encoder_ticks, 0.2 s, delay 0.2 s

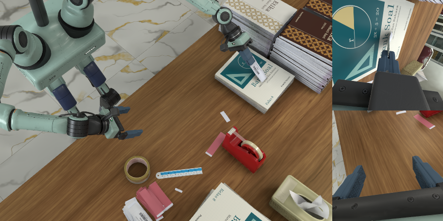R joints 45 58 75 92 141 -41 -53, 470 -52 139, 24 77 -59, 96 -29 0, 94. L joints 23 43 -9 60 42 22 27, 596 482 108, 74 6 -67, 66 5 75, 2. Torso joints 276. Camera 981 -397 1340, -33 34 -88, 71 70 0
2564,2712,2906,3097,3656,1581,1447,94,2305,2539,1944,2725,2525,2297,2352,2,276

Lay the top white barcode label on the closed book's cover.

2564,2712,2906,3097,3656,1581,1447,94,2363,2554,2030,2774,2562,2235,2254,12,276
